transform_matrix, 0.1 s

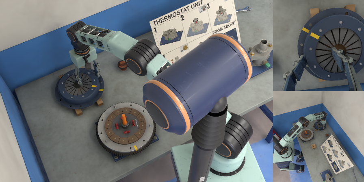R 555 428 56, -2 4 -100, -44 90 4, 75. Base. Camera -395 315 1254, 57 -6 -82, -19 -98 -6
matrix: -0.899 -0.437 -0.020 0.555 -0.438 0.898 0.036 0.428 0.002 0.042 -0.999 0.056; gripper: 0.075
base: 0.000 0.000 0.000

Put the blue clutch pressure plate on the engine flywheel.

matrix: -0.899 -0.436 -0.038 0.555 -0.438 0.896 0.077 0.427 0.000 0.086 -0.996 0.075; gripper: 0.065
